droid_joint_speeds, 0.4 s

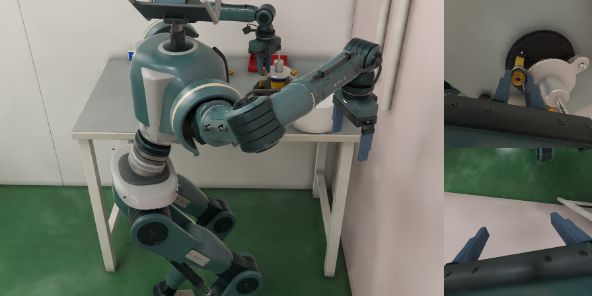R joints 4 119 15 113 124 -95 28, 330 -375 316, 0 0 -100, 0 100 0, 110. L joints 85 75 -85 107 89 -91 -41, 415 379 124, 0 0 -100, 96 29 0, 23. Torso joints 300. Base. Camera -213 -1224 977, 23 79 -57, 96 -29 -2

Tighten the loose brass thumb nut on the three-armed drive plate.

[0.00, 0.00, 0.00, 0.00, 0.00, 0.00, 0.00, 0.00, 0.00, 0.00, 0.00, 0.00, 0.01, 0.00, -2.10, 0.88, 0.000, 0.000, 0.000, 0.000]
